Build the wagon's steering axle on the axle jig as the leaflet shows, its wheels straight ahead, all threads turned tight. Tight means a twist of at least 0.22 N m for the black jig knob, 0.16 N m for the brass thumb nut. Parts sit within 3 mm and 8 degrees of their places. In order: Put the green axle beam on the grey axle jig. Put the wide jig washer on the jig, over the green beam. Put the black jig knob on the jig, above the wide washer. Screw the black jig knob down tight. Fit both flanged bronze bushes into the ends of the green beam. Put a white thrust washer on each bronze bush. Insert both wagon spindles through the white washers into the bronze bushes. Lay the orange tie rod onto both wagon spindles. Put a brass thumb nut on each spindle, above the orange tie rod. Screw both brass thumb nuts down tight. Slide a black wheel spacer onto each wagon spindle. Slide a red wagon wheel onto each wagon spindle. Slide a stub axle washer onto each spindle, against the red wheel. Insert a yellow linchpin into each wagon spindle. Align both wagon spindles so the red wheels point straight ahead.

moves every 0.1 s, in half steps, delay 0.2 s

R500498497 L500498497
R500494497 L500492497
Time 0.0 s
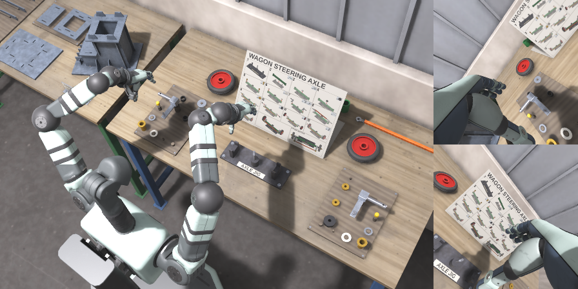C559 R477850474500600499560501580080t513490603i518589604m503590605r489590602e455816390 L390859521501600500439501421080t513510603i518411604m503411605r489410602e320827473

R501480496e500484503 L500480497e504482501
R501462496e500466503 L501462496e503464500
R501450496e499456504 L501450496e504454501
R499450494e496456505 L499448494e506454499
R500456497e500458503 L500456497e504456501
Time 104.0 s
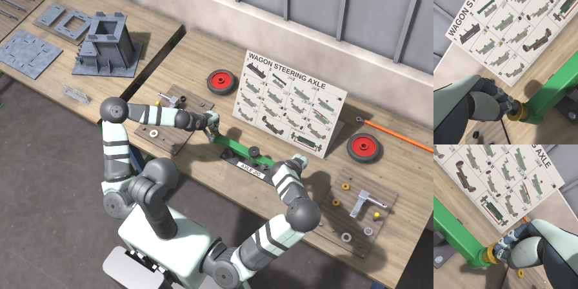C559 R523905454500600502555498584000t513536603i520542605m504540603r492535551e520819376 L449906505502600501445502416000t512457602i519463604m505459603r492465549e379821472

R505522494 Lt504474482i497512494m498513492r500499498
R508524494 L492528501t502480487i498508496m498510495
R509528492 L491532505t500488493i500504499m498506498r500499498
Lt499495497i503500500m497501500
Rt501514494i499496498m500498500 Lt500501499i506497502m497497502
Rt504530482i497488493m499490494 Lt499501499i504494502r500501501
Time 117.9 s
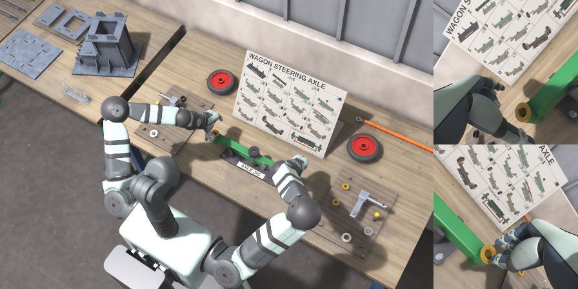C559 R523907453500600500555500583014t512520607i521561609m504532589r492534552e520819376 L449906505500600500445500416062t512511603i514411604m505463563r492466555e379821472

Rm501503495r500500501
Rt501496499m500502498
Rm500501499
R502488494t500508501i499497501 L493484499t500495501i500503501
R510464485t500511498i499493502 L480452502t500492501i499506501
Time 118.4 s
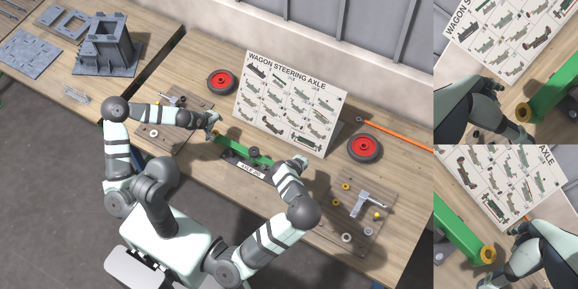C559 R523907453500600500555500583060t512489603i513589604m505536563r492534555e520819376 L449906505500600500445500416060t513510603i513411604m505463563r492466555e379821472

R521456465t500512495i499490498 L454436509t500490498i499509499
R535474441t500510491i500489494 L419450517t500490494i500510494
R549500427t500509489i500490489 L394474522i500510490
R555514423t500505493i501491488 L386490526i500510488
R557520423t500505494i500497494 L385498528t502503500i500503500m500500499e389544487
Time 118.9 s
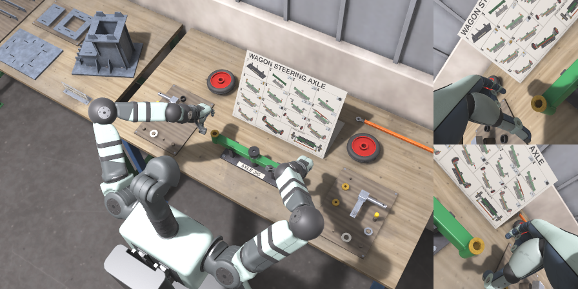C559 R528900447500600500555500583042t513503600i512578603m505537562r492534555e521817366 L440896507500600500445500417045t513501602i512421603m505463563r492466555e367818469

R556522422i500496496 L386498526t503511502i500500502m501501497r500500498e389564487
R554522420t500506499i500495500m500500499 L387498524t502512501i500501497m500501500r500501500e388590489
R553520422t500499500i500500499m501500500 L386498523t499508497i500502494e399612490
R552520426t500503499i500498499 L390500524t500500493i500502494m500500501r500500501e418618490
R547518433t500499500i500501499e511574426 L403506521502498501500t500493488i500501498e444612490
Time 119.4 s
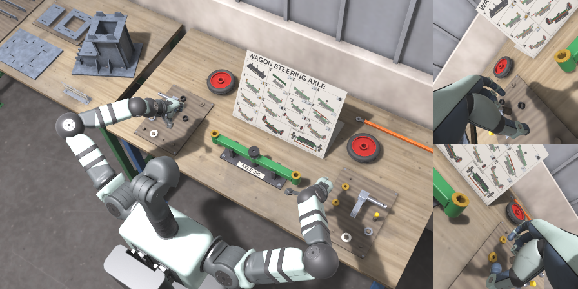C559 R543905427500600500555500584029t513511591i513568592m505537562r492534555e529828343 L411896514500600500445500417039t513498606i513429597m505463561r492466554e337832465

R542516442e518620430 L415514519t500490487e461596491
R545520438m499500500e519666438 L432540514502500501500t501486495i501508499e472590487
R551530428t500499500e507678454 L450574511t500504503i500501500e476588485
R546544431e490640468 L471598504t500502499i500499500e481570482
R532554448e481588476 L484604500t500500497i500499500e485542480
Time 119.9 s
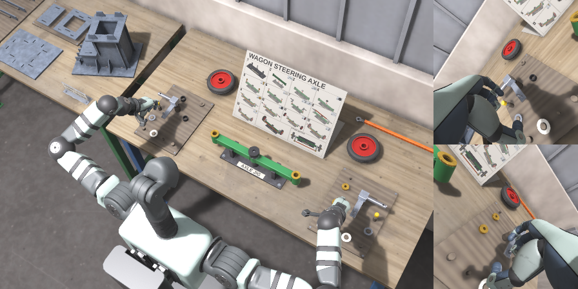C559 R555910410500600501555499584028t513511591i513568591m506537562r492534555e533856323 L387900519501600500445501417029t513491593i513433591m505464562r492466555e322861462

R519554467e482544480 L494590501t500487496i501510497m500500498r500500498e490524487
R508546484e490518490 L497570500500500500500t499501499i500499500m500500501r500500501e496518489
R502530494e495504496 L498544499t500501498m500500501r500500501
R500514497 Lm500500501r500500501
hold
